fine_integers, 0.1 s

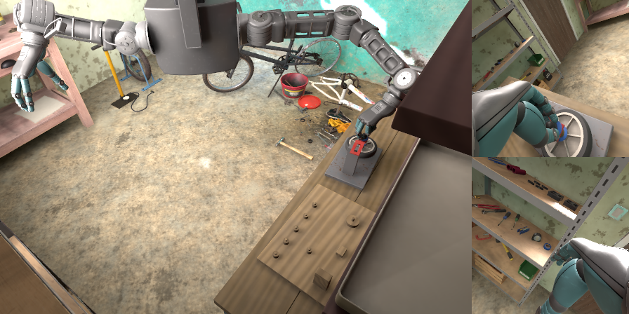R 454 -396 403, 9 12 -99, 85 -53 1, 96, tips 15 -12 123, 21 106 124, 4 106 125, -13 107 122. L 391 590 112, 0 0 -100, -33 95 0, 10, tips 15 -34 124, 23 -57 125, 6 -60 126, -10 -43 56. Base. Camera 1237 128 882, -71 -1 -70, 5 100 -6
45380,-39564,40277,-26928,-14858,-2070,9600,1494,-1202,12307,2111,10564,12424,395,10632,12533,-1255,10667,12163,39121,58976,11168,5190,-30980,69,987,1476,-3395,12397,2324,-5738,12482,601,-6026,12580,-996,-4308,5608,0,0,0

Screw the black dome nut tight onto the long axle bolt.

45389,-39572,40279,-26927,-14859,-2079,9600,1492,-1200,12307,2113,10562,12425,393,10631,12533,-1256,10666,12164,39269,59107,11168,-2048,-31335,65,0,1375,-4390,12093,2265,-5511,12403,589,-5349,12272,-995,-4317,5610,-5,7,-5
